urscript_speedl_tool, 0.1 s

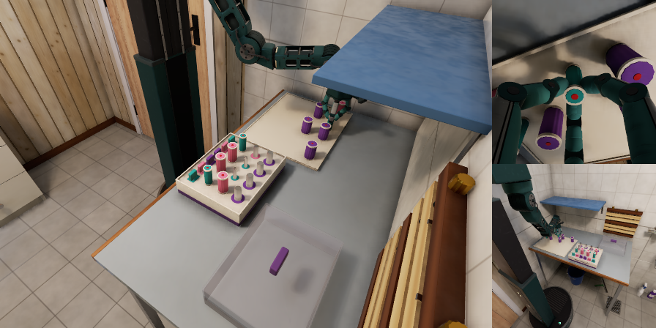R 353 560 871, 0 100 0, -99 0 -13, 16, tips 0 -16 151, 14 8 151, -14 8 151. Base. Camera 1468, 3 68 73, 100 -4 0

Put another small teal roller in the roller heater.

speedl(in_tool([0.000, 0.006, -0.097, 0.00, 0.00, 0.00]), a=5)
rq_move(253)
set_thumb([0.000, 0.000, 0.000])
set_index([0.000, 0.000, 0.000])
set_middle([0.000, 0.000, 0.000])
set_base([0.000, 0.000, 0.00])
